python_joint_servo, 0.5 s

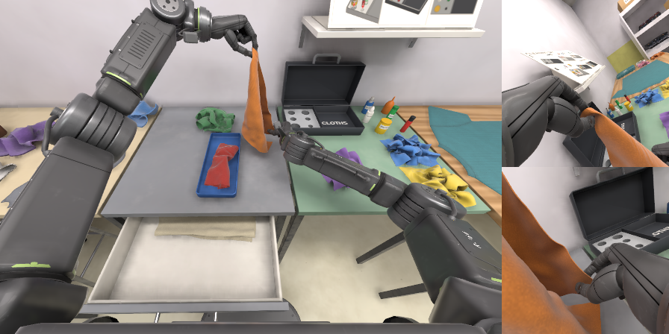R joints 58 34 -70 97 4 -53 135, 668 -73 860, 57 65 -50, 78 -63 8, 0, tips 13 35 103, 15 45 104, 6 38 53, -8 35 47, -18 35 43. L joints 91 14 -53 44 120 -64 -45, 666 -5 1113, 9 -62 -78, -29 74 -61, 0, tips 12 -34 103, 15 -44 103, 5 -38 53, -8 -36 47, -18 -35 43. Torso joints 599. Base. Head 0 49. Camera 133 0 1266, 66 0 -75, 0 -100 0
right.servo_j([1.018, 0.598, -1.220, 1.685, 0.067, -0.926, 2.363])
right.gripper.move(0.000)
right.move_thumb(0.013, 0.035, 0.103)
right.move_index(0.015, 0.045, 0.104)
right.move_middle(0.006, 0.038, 0.053)
right.move_ring(-0.008, 0.035, 0.047)
right.move_little(-0.018, 0.035, 0.043)
left.servo_j([1.586, 0.248, -0.930, 0.767, 2.086, -1.122, -0.792])
left.gripper.move(0.000)
left.move_thumb(0.012, -0.034, 0.103)
left.move_index(0.015, -0.044, 0.103)
left.move_middle(0.005, -0.038, 0.053)
left.move_ring(-0.008, -0.036, 0.047)
left.move_little(-0.018, -0.035, 0.043)
torso.move(0.599)
base.move(0.000, 0.000, 0.000)
head.move(0.001, 0.852)

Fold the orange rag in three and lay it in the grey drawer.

right.servo_j([1.201, 0.776, -1.301, 1.847, 0.268, -0.905, 2.007])
right.move_thumb(0.014, 0.044, 0.099)
right.move_index(0.016, 0.036, 0.100)
right.move_middle(0.006, 0.038, 0.052)
right.move_ring(-0.009, 0.036, 0.046)
left.servo_j([1.651, 0.361, -0.963, 0.920, 2.009, -1.206, -0.794])
left.move_thumb(0.014, -0.042, 0.099)
left.move_index(0.016, -0.035, 0.099)
left.move_ring(-0.009, -0.037, 0.047)
